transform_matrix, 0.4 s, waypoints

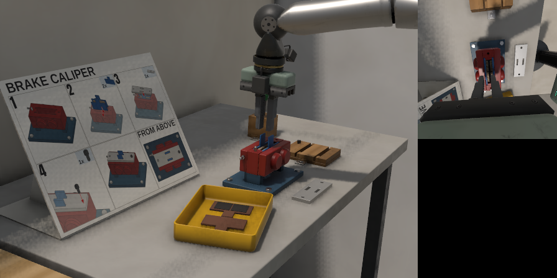R 548 -126 133, 0 0 -100, -100 -1 0, 14. Camera -61 1075 524, 51 -81 -31, -84 -54 4
matrix: 0.014 -1.000 0.002 0.548 -1.000 -0.014 0.003 -0.126 -0.003 -0.002 -1.000 0.133; gripper: 0.014

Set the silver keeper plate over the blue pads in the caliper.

matrix: 0.013 -1.000 0.003 0.479 -1.000 -0.013 0.002 -0.129 -0.002 -0.003 -1.000 0.127; gripper: 0.059
